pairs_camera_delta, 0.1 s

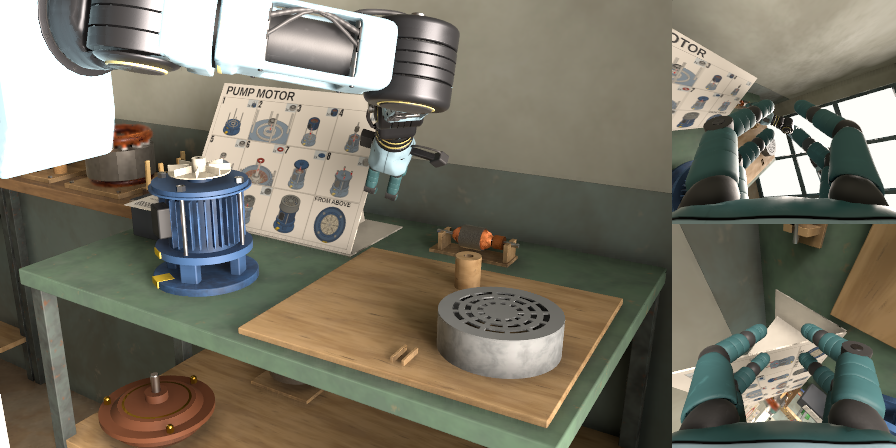R 90 -78 1264, -1 43 90, -34 85 -41, 34, tips 18 -25 131, 19 26 131, -19 25 131, -19 -25 131. L -283 -386 1267, 99 12 3, 11 -73 -67, 20, tips 19 18 131, 19 -18 131, -19 -18 131, -19 18 131. Base. Camera 472, -1 -95 -32

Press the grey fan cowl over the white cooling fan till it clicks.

R: position x=+0 y=+0 z=+0 rotation rx=+0.1 ry=+0.0 rz=+0.0 grip=-1 thumb thumb_x=+0 thumb_y=-1 thumb_z=+0 middle middle_x=+0 middle_y=+0 middle_z=+0 ring ring_x=+0 ring_y=+0 ring_z=+0 | L: position x=+89 y=+22 z=-30 rotation rx=-17.6 ry=-2.3 rz=+8.6 grip=-1 thumb thumb_x=+0 thumb_y=+0 thumb_z=+0 index index_x=+0 index_y=+0 index_z=+0 middle middle_x=+0 middle_y=+0 middle_z=+0 ring ring_x=+0 ring_y=+0 ring_z=+0 | base forward=+0 left=+0 turn_left=+0.0
